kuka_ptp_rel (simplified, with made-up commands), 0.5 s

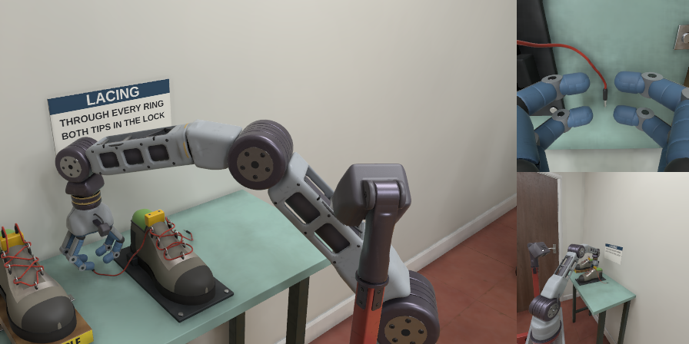R joints -44 39 65 0 76 -53, 802 466 31, 0 -1 -100, -13 99 -1, 21, tips 18 -18 131, 18 18 131, -18 18 131, -18 -18 130. Torso joints 174. Base. Camera -189 696 697, 76 -51 -41, -55 -84 2

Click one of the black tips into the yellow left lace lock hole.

PTP_REL {A1 -0.01, A2 -0.05, A3 0.54, A4 0.00, A5 -0.49, A6 0.01}
GRIP(21.0)
